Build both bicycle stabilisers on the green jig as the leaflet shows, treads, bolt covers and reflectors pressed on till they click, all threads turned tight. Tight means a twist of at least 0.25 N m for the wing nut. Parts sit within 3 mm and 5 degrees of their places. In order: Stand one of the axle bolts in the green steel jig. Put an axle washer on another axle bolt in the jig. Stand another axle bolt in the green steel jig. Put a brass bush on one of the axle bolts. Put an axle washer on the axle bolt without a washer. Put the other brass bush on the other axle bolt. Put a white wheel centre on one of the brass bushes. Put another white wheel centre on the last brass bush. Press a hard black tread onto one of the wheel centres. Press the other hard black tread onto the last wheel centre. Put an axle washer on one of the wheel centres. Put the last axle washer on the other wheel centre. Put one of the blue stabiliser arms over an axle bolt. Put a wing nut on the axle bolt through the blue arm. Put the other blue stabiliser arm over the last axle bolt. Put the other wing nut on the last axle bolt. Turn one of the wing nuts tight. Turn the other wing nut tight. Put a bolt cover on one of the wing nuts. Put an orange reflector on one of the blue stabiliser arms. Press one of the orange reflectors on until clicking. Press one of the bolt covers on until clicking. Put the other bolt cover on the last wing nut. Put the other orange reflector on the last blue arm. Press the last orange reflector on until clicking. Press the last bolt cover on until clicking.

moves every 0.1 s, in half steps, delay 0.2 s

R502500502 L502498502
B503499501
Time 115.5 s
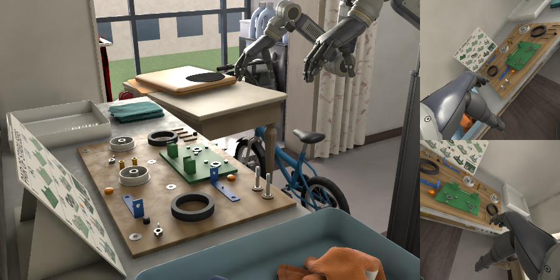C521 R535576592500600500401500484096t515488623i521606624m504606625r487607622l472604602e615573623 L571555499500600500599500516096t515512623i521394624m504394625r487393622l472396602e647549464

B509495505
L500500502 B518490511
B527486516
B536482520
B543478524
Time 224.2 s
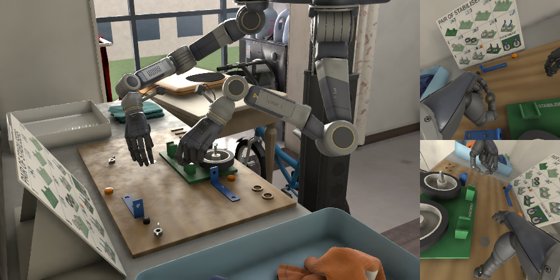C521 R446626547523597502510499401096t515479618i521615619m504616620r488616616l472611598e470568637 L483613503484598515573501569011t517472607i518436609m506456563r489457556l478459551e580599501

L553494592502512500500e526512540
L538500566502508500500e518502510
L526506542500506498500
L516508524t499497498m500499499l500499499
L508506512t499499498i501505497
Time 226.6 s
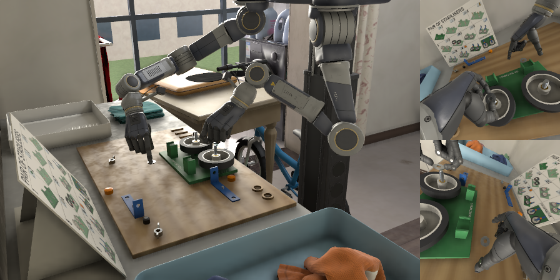C521 R446626547522597502510499401073t515487623i515606623m506544577r490540569l478538568e470568637 L498612531487598517580501559012t517473607i518437608m506456566r490458559l479459554e589603510

Rm500500499r500500498l501500498
Rt500506502i500489502r500500498 L500498500
R504500500t500512501i500483499r500500499 L498500498502500494500
R504502500t500512501i500484497 L498502496506500490500
Rt500511500i500487489 L500502498506500492500
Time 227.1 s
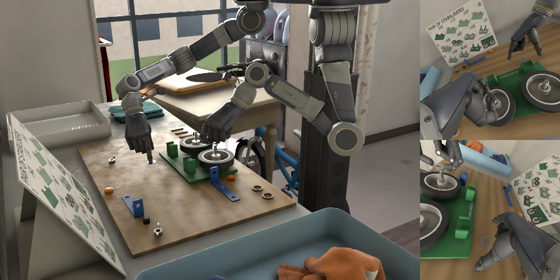C521 R446626547522597502510499401071t515488623i515604624m506544574r490540567l479539560e470568637 L498612531487598517580501559012t517473607i518437608m506456566r490458559l479459554e589603510

R502502502t500509495i501488484 L502502498502500494500
R502502500t500511489i501489487 L502506500
R502502500t500512483i501490493 L502510500
R502502500500498500500t500510486i500497498 L504512500t499498498i500503499m500500501
R502502500t501510492i500496500 L504514500
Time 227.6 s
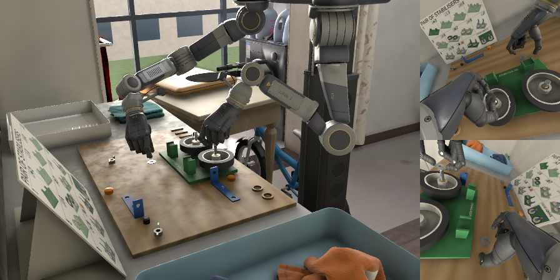C521 R446627548522597502510499401038t515508620i516577609m506544574r490540566l479539559e470569637 L498613531493598520580493559012t517473607i518437608m506456566r490458559l479459554e586605518

R502502500t500501501i501497499m500500499 L502522500
R502502500t500499500i500499500m500499500 L502530500
R502502500t500500499i500499500m500499500 L502532500
R502502500t500504497i500497499m500500499r500501499l500500499 L502526500
R502502500t500501499i500500501m500500499r500500499 L504512500
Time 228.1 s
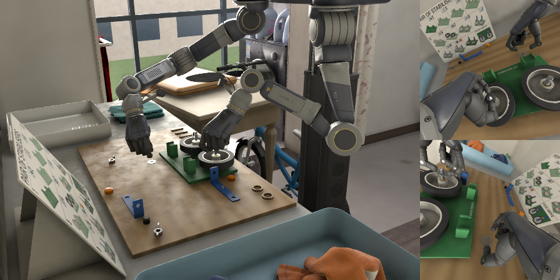C521 R447628547523597502511499401025t516518609i517571607m506544574r490540566l479539559e470569637 L498619531493598520580493559012t517473607i518436608m506456567r490458559l479459554e589603512

R502502502t500501499i500499500m500501500r500501500l500500501
R504502502t500503500i500498500m500500499r500500499l500500499
R502502500t501501500i500501500m500500501r500500501l500500501
R502502500 L502500500
R502504500t501501500
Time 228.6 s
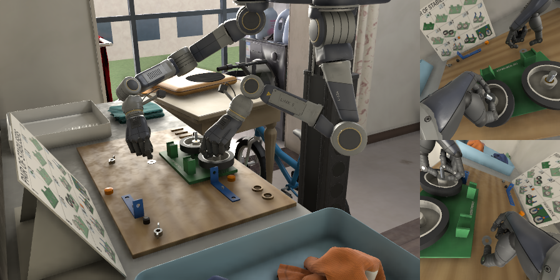C521 R447629547523597502511499401021t516520606i517570607m506544573r490540565l479539559e470570636 L498622530493598520580493559012t517473606i518436608m506456567r490458559l479459554e590602508

R502512500t500501500
R502520500
R502524500
R502520500
R502510500
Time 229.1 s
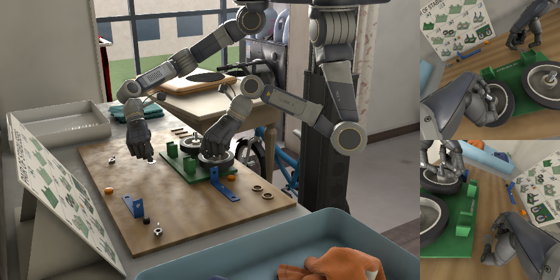C521 R447632547523597502511499401020t517522606i517571608m506543574r490540566l478539560e471571636 L498622530493598520580493559012t517473606i518436608m506456567r490458559l479459554e590602508

R502502502
hold
hold
hold
Rt500501501i500498500 Lt500499499
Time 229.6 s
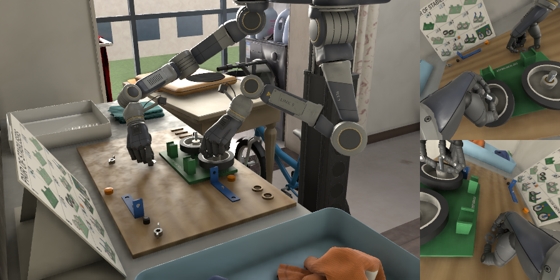C521 R447635547522597502511499401020t517523606i517571608m506543574r490540566l478539560e471572635 L498622530493598520580493559012t517473606i518436608m506456567r490458559l479459554e590602509

Rt501504500i501495500 Li500501500
Lt500501500i500499500
Rt501504500i501495500 Lt500502500i500498500
Rt500503500i500495500 Lt500504500i500497500
Ri500495500 Lt499506500i499492500m500500503r500500502l500500502
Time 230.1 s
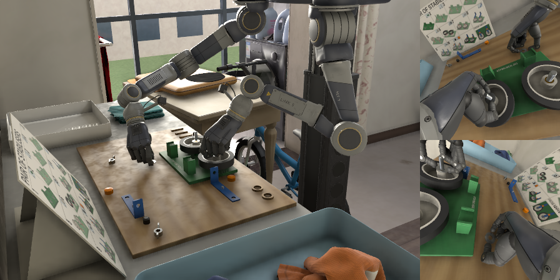C521 R447635547522597502511499401016t517525606i518567608m506543574r490540566l478539560e471572635 L498622530493598520580493559012t517473606i518436608m506456567r490458559l479459554e590602509

Rt500503500i500495500 Lt500503500m500500505r500502503l500502503
Rt500499500i500499500 Lm500500506r500502504
Rt500502499i501497498m500500499r500500499l500500499 Lr500502503l501501503
Rt500505498i501495497m500500497r500500497l501500497 Lr500500502
Rt500506498i501494497 Lm500500501r500500502
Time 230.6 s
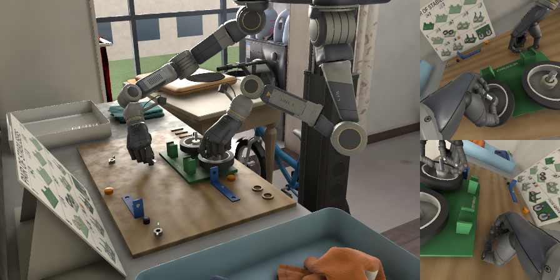C521 R447635547522597502511499401012t517526607i518563609m506543574r490540566l478539560e471572635 L498622530493598520580493559021t516478606i517428608m506456571r490460562l478461556e590602508

Rt500507498i501493497m500500497r500500497 L502484502m500500501l500500502
Ri501492497m500500497r500500497l501501497 L500462500r500500502e486514542
Rm500500497 L496456496r500499501e478520564
R502498500m500500497r500500497 L494462492498502500500e472516556
R502496500m500500497r500500497l500500498 L492468490e468506512
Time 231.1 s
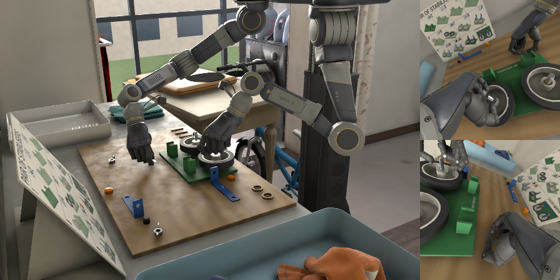C521 R447634547522597502511499401011t518527607i518564608m506543570r490540562l479539556e471572635 L498619530493598520580493559021t517478606i517428608m506456574r490460565l478461559e589603512

L492468488498500498500e460492462
R502488500m500500497r500501497l500500498 L484466480496500498500
R506468500t500504497i501494497l500501498 L454468454490504498500
R514444504t500502498i501495498m500501498l500501499e492480524 L425472429484508496500
R538424514m500501500r499502500l500501500e494476546 L413484415482508494500
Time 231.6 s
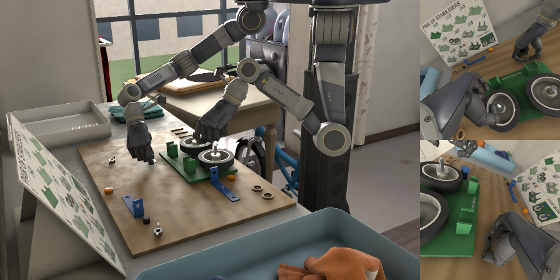C521 R447634547523597502511499401011t518527607i518564609m506543566r490540558l479540553e471572635 L495609527495598518581493559021t517478606i517428608m506456574r490460566l478461560e579603511

R564414526t499502498m500501502r499501501l500500501e500478562 L411500413482508496500
R588420535l500500502e511484568 L413514415480508496500
R602434539t499503498i501494497m500500501r500500501l500500501e518490566 L415522415480508496500
R608456541m500500499r500501500e526500562 L417532413480508498500
R604478537t499504497i501493496m500500498r500501498l501500499e528508552 L417540415480508498500
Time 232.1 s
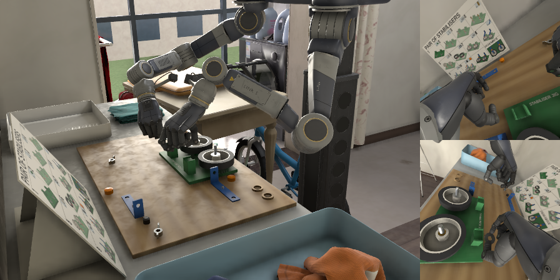C521 R462613553522598502511499401012t518528607i518564609m506545566r490542558l478541553e473566653 L469608502502600500585499552021t517478606i517428608m506456574r490460566l478461560e557588490

R580502527t499505497i501492496l500501498e526512536 L421544419482506498500
R550518518t499506497m500500498 L429546425482506498500
R524520508 L448542442486504498500
R510514504t499503498i501494497 L470534464490504500500
R504508502t499502498i501495498m500500501l501499501 L486524480
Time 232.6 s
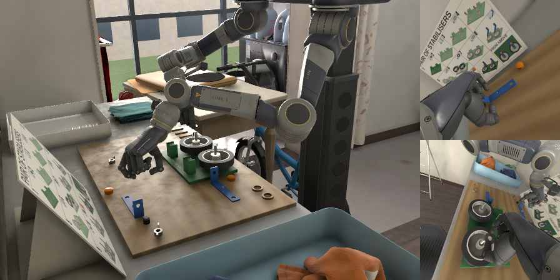C521 R482610561522597502511499401012t518528607i517564609m506545564r490543557l478542551e479568662 L449617481504599485588503547021t517478606i517428608m506456574r490460566l478461560e547580487

R504504500m500500502r500500501 L498516490
Rm500500503r500499502l501499502 L502510496
R502500500 L502508498
hold
hold
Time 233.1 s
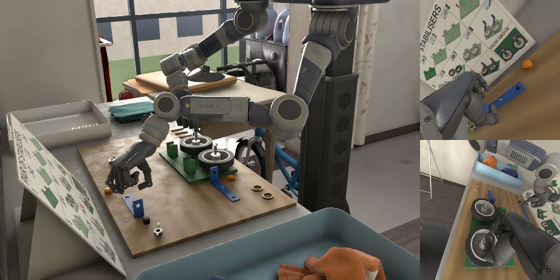C521 R483613561522597502511499401012t517528607i518564609m506544565r490542557l478541552e480570662 L444622476504598481589505545021t517478606i517428608m506456574r490460566l478461560e544579488

hold
hold
hold
R502500498 L504512502498500500500
R500502496 L502526502
R500504498 L502532500
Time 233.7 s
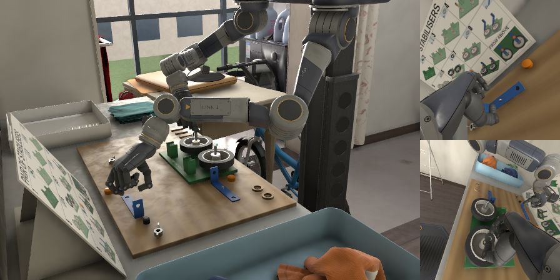C521 R483613561523597502511499401012t517528607i518564609m506545566r490542559l478541553e480570662 L444624476504598481589505545021t517478606i517428608m506456574r490460566l478461560e544579488

R502504500 L502530500
R502506502 L502526500
R502510502 L502524502
R502520500 L504524500
R502530500 L502522500
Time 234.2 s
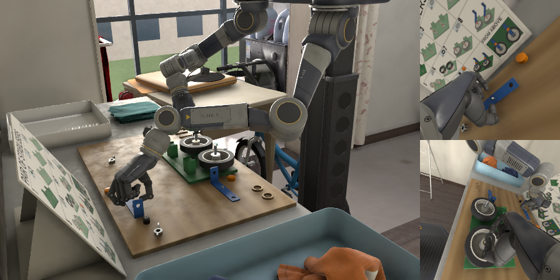C521 R483615561523597502511499401012t517528607i518564609m506545566r490542559l478541553e480571662 L444632476504598480589505545021t517478606i517428608m506456574r490460566l478461560e545581490

R502532500 L502512500
R502528500
R500516500
Li500501499
R500500500
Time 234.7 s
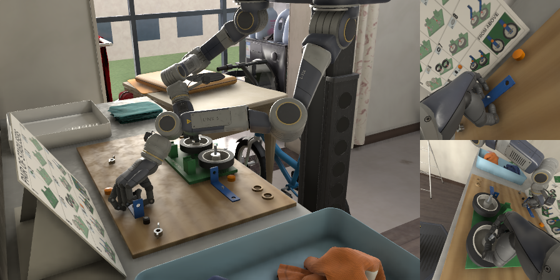C521 R483622561523597502511499401012t517528607i518564609m506545566r490542559l478541553e482574661 L444634476504598480589505545021t516478606i517428608m506456574r490460566l478461560e545582491

hold
Lt501501501
Lt501501502
Rt500501500i501497499 Lt502492501i501508501
Rt500499500i500499500 Lt501497501i500501500
Rt500498500i500502500 Lt501494499i501504498m500500498r500500498l501499498
Rt499497500i499503500 Lt502489497i502508496m500500497r500500497l501500497
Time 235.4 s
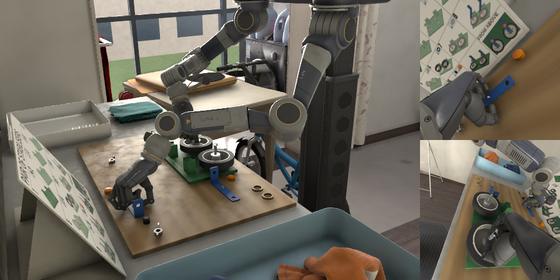C521 R483622561523597502511499401012t517528607i518564609m506545566r490542559l478541553e482574661 L444634476504598480589505545020t516478606i517430607m506456574r490460566l478461560e544582491

Rt499496500i499505500 Lt502486496i502511496m500500497l501500497
Ri499506499m500499504r500499503l500500502 Lm500500497r500500497l501500497
Rm500499505r500498503l500500503 Lt502489497i501508497m500500497r500500497
Ri500502499m500500506r500498504 Lt502489497i501509497m500500497l501500498
R502490500m500500504r500499503 Lt502488497i501510497m500500497r500500497l500500498
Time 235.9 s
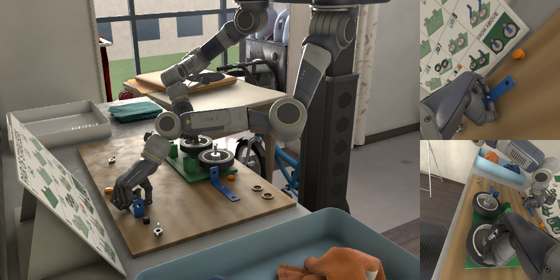C521 R483622561523597502511499401018t516524607i517569609m506544567r490541559l478541554e482574661 L444635476504598480589505545011t516472605i518435606m506456571r490460563l479461557e544582491

R502472498m500500503l500500502e486482500 Li501510496m500500497l500500498
R492462496502506502500r500500502e482478500 Lt502489496m500500497r500499497l500500498
R472464494502518502500m500500501r500500502e488484502
R446472490500534504500l500499501e494488504 L502504498m500499497r500499498l500499498
R414484487500550508500r500501501e494490502 L502500498
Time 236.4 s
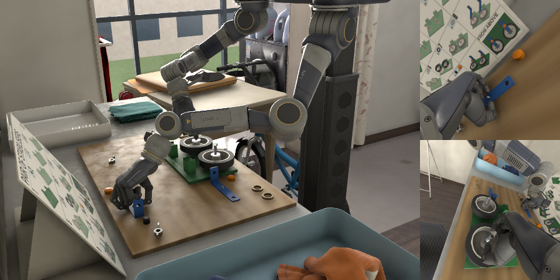C521 R482617561522598502509500400019t516523607i517571608m506544574r490539564l478541557e480571661 L444634476504598480589505545011t516471606i518435607m506456566r490460559l479461553e545582491

R396494485502560510500r500501501 L502496498
R390500483504566512500l501499501 L502490498r500499499l500499499
R388502481504568512500 L502484500
R390506481504568512500 L502478500t501487494i502512495r499499499
R390512481506568510500e474500442 L502478500
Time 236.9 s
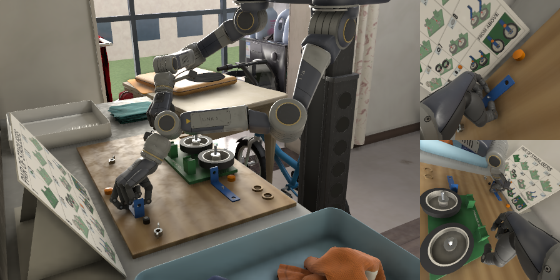C521 R459614557514599495463501407019t516523607i517571608m506544574r490540566l478540559e478569660 L444634476505598480589505545011t517471606i518435607m506455563r490459557l478459551e545582491

R390516481508566510500e469494428 L502476500
R392518481510564508500e471494418 L502476500
R402520483508560506500e473492414 L502476500
R424522487508548506500 L504476502
R450520490506532506500 L504474502
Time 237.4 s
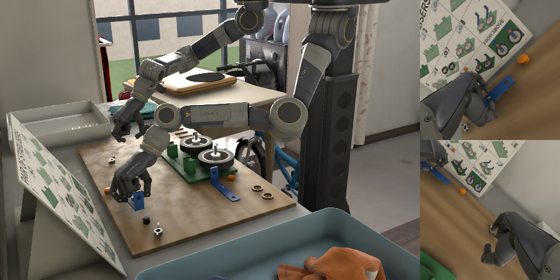C521 R427617551503600496416501446019t516523607i517571608m506544574r490540566l479539559e471569643 L444628476504598480589505545011t517471607i518436607m506455563r490458556l478459551e545580490

R472516496504518504500 L506468512500506500500
R486510500502508502500 L510464528500514500500
R496506500500504500500 L516466548500526500500e516500488
R500504500 L524468564500536498500e524502486
L527470574502542498500
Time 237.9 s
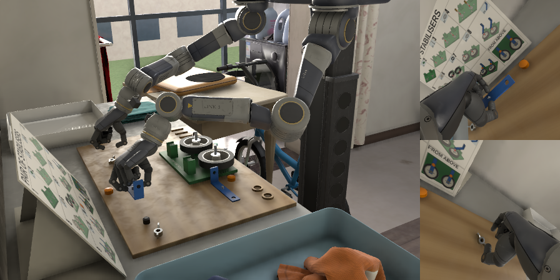C521 R414622549500600500404500471019t516523607i517571608m506544574r490540566l479539559e468568631 L445621478503598480591505541011t517471607i518436607m506455563r490458556l478459551e546580488

L529474576502544498500
R502500502 L529478576502544498500
L529480578500544498500
L527480578500544498500
L527482578502546498500e506494490
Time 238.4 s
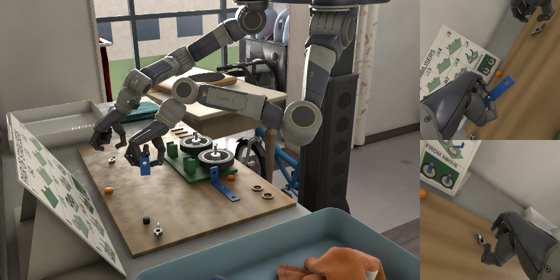C521 R414623549500600500404500472019t516523607i517571608m506544574r490540566l479539559e469568630 L452614498497598481600504503011t517471607i518436607m506455563r490458556l478459551e553582486

L529484578502546500500e502492490
L529484576502544500500
L529484576502544498500
L527486578500546498500
L527490580500546498500
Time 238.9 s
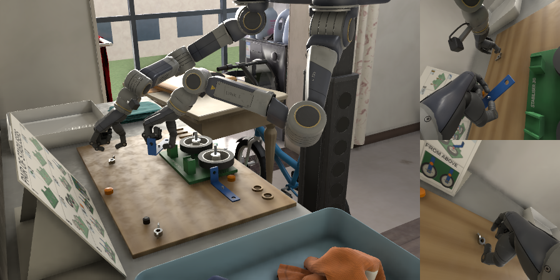C521 R414623549500600500404500472019t516523607i517571608m506544574r490540566l479539559e469568630 L459609521489598485591503458011t517471607i518436607m506455563r490458556l478459551e554581484

L529492578500544498500t499487494r500499500l500499500
L529496578500544498500
L529498578500546498500
L525504572500542500500e476490508
L520512558502534500500e482494508
